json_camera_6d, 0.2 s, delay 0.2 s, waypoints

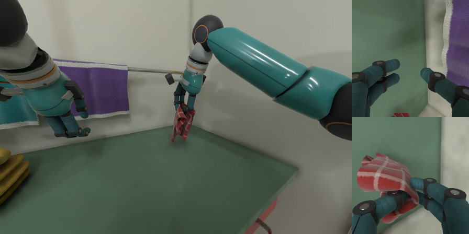R 20 -31 440, -23 70 67, -38 -70 60, 0, tips 0 -6 142, 12 7 145, -12 8 145. L -244 12 310, -19 52 83, -20 -85 48, 29, tips 0 23 145, 12 -23 147, -12 -23 147. Base. Head -14 14. Camera 1088, 0 -97 -24
{"right": {"position": [0.020, -0.031, 0.440], "rotation": [-0.895, 0.116, -0.430, -0.379, -0.705, 0.600], "gripper": 0.000, "thumb": [0.000, -0.006, 0.142], "index": [0.012, 0.007, 0.145], "middle": [-0.012, 0.008, 0.145]}, "left": {"position": [-0.244, 0.012, 0.310], "rotation": [-0.961, 0.078, -0.264, -0.202, -0.851, 0.484], "gripper": 0.029, "thumb": [0.000, 0.023, 0.145], "index": [0.012, -0.023, 0.147], "middle": [-0.012, -0.023, 0.147]}, "base": [0.000, 0.000, 0.000], "head": [-0.245, 0.244]}

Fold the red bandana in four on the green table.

{"right": {"position": [0.010, -0.038, 0.469], "rotation": [-0.898, 0.113, -0.425, -0.375, -0.702, 0.605], "gripper": 0.000, "thumb": [0.000, 0.009, 0.134], "index": [0.012, -0.005, 0.139], "middle": [-0.012, -0.005, 0.139]}, "left": {"position": [-0.244, 0.012, 0.309], "rotation": [-0.958, 0.084, -0.272, -0.213, -0.848, 0.485], "gripper": 0.030, "thumb": [0.000, 0.024, 0.145], "index": [0.012, -0.023, 0.147], "middle": [-0.012, -0.023, 0.146]}, "base": [-0.027, 0.005, -0.008], "head": [-0.239, 0.248]}
